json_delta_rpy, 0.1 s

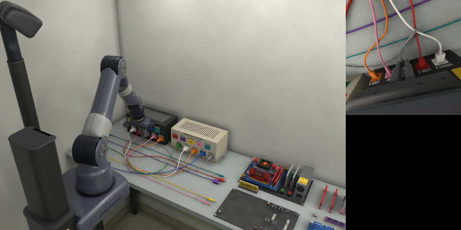R 573 141 848, 25 -1 -97, 1 100 0, 11. Base. Camera -652 -841 1825, 74 47 -48, 54 -84 -1

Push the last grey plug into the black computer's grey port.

{"arm": {"position": {"x": 2.7, "y": 0.0, "z": -0.1}, "grip": 0.00}}
